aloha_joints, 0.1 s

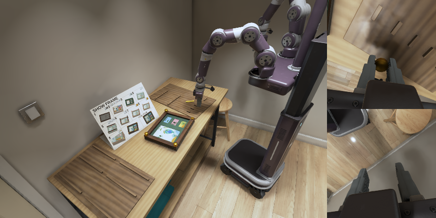R joints 18 9 7 135 1 29 -98, 314 -268 317, 1 0 -100, 98 -18 1, 50. L joints 31 39 47 81 -1 12 3, 366 373 80, 1 1 -100, 54 -84 0, 23. Torso joints 837. Base. Camera -347 1212 870, 65 -46 -60, -63 -77 -9
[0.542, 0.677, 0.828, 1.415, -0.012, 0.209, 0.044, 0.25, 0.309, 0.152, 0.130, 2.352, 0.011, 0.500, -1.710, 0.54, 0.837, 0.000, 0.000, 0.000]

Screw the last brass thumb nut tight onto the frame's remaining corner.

[0.576, 0.652, 0.824, 1.428, -0.025, 0.228, 0.342, 0.16, 0.309, 0.153, 0.130, 2.350, 0.011, 0.501, -1.709, 0.54, 0.837, 0.000, 0.000, 0.000]
